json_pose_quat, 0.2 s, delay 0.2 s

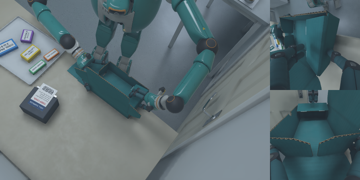R 455 67 883, 30 89 -34, 95 -31 3, 126, tips 0 -92 134, 12 92 135, -12 89 137. L 517 269 932, -17 -61 -78, 21 75 -63, 58, tips 0 40 146, 12 -34 147, -12 -35 147. Base. Camera 992 248 1963, -45 0 -89, -34 93 17
{"right": {"position": [0.455, 0.067, 0.883], "rotation": [0.328, -0.658, -0.487, -0.471], "gripper": 0.126, "thumb": [0.000, -0.092, 0.134], "index": [0.012, 0.092, 0.135], "middle": [-0.012, 0.089, 0.137]}, "left": {"position": [0.517, 0.269, 0.932], "rotation": [0.044, -0.127, -0.934, 0.331], "gripper": 0.058, "thumb": [0.000, 0.040, 0.146], "index": [0.012, -0.034, 0.147], "middle": [-0.012, -0.035, 0.147]}, "base": [0.000, 0.000, 0.000]}

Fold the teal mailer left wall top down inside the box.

{"right": {"position": [0.455, 0.068, 0.882], "rotation": [0.327, -0.658, -0.487, -0.471], "thumb": [0.000, -0.090, 0.136], "index": [0.012, 0.089, 0.137], "middle": [-0.012, 0.088, 0.137]}, "left": {"position": [0.516, 0.269, 0.927], "rotation": [0.041, -0.128, -0.941, 0.309], "gripper": 0.054, "thumb": [0.000, 0.040, 0.145], "index": [0.012, -0.029, 0.147], "middle": [-0.012, -0.029, 0.147]}}
